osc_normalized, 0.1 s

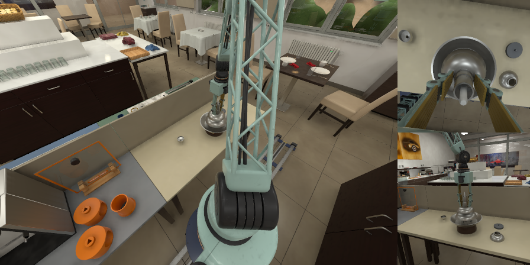R 513 -488 986, 0 0 -100, 0 -100 0, 60. Camera 37 156 1634, 48 -45 -76, -69 -73 0

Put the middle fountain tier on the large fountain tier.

[0.000, 0.000, 0.000, 0.000, 0.000, 0.000, 0.23]
